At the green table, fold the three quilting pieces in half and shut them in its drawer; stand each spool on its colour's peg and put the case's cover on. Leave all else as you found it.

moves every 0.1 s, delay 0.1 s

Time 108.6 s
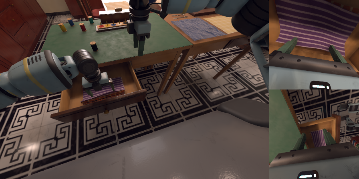C557 R505566346500600500531500405058e575516315 L456611315500600500595500531110e399548264

L502509496
L502508496
L501507496
L501506497
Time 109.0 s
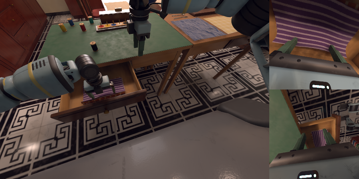C557 R505566346500600500531500405058e575516315 L457614314501600500595499531110e398551263

hold
L500502499
hold
hold
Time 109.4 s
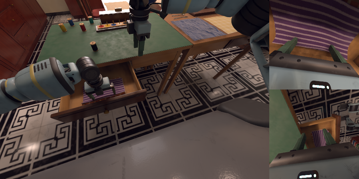C557 R505566346500600500531500405058e575516315 L457616313501600500595499531110e398552263

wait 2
L501502500
L501504500
L500505499
L500505498499500501500
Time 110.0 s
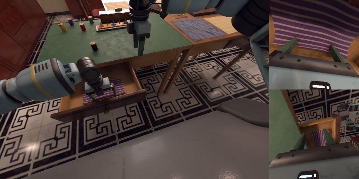C557 R505566346500600500531500405058e575516315 L457617313501600500595499531110e398552263

L500499500500500500500
hold
hold
hold
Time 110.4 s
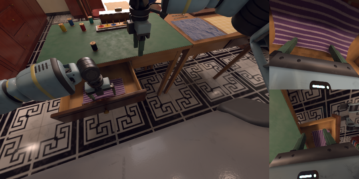C557 R505566346500600500531500405058e575516315 L457617313500600500595500531110e398552263

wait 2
L500498500499500501500
L500494500499500501497
L501487500500500500500
L500480500500500500497
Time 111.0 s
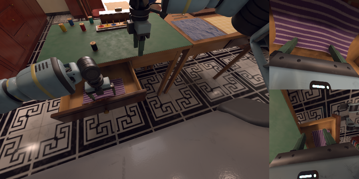C557 R505566346500600500531500405058e575516315 L457616313500600500595501531107e399551263

L500473500
L501467499
L501464499
L501464498500499500492e499480501
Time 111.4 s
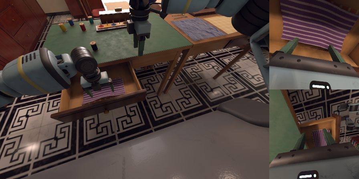C557 R505566346500600500531500405058e575516315 L457605313500600500595500531104e398546264

L503467492502499501500e497480499
L506472484504500501488e495483497
L508483476507501502500
L509492471509500503489
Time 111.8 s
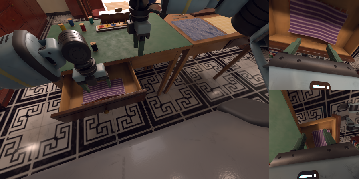C557 R505566346500600500531500405058e575516315 L459590309499600503595500532084e396539263

L511497468510500504500
L511499467510500504487
L511500468511500503500
L510502469512500503493e505496503
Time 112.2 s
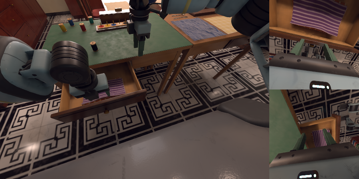C557 R505566346500600500531500405058e575516315 L463588296493598518595501531060e394537261

L509509474511500504500e509499507
L508517479510500504497
L504524488508500503500
L501527496507500502500
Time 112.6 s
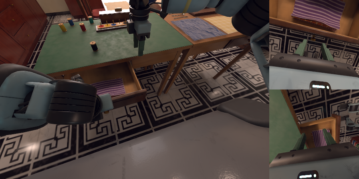C557 R505565346500600500531500405058e575515315 L467592284488593535595501532050e397537263

L499524501505501502500
L499519502504501502500
L500512501503500501500
L500508500502500500497
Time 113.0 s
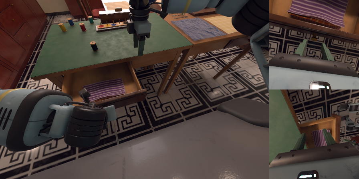C557 R505565346500600500531500405058e575515315 L468602284485589543595501531050e399544265

hold
hold
hold
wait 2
L500501501
